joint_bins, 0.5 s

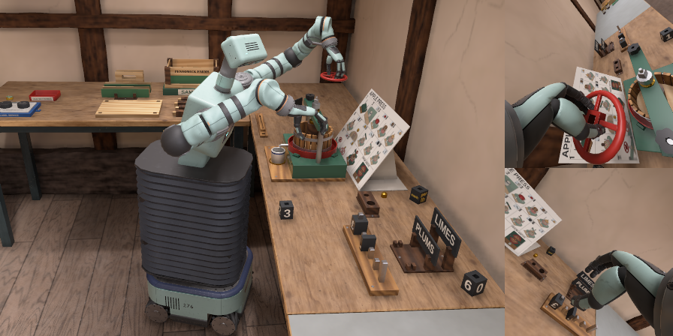R joints 137 121 -86 120 121 -70 38, 480 -360 1111, 33 8 -94, 91 25 34, 48, tips 13 9 104, 18 70 105, 3 69 105. L joints 105 77 -38 101 140 -112 51, 512 205 1130, 1 1 -100, -76 65 0, 27, tips 13 -15 104, 18 -53 105, 3 -55 105. Torso joints 125. Base. Camera 561 -1702 1689, -17 87 -47, 98 21 3

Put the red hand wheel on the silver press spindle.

128 128 128 128 128 128 128 151 128 128 128 128 128 128 128 128 128 151 91 117 154 124 143 151 39 128 128 128 128 128 128 128 129 127 128 128 128 128
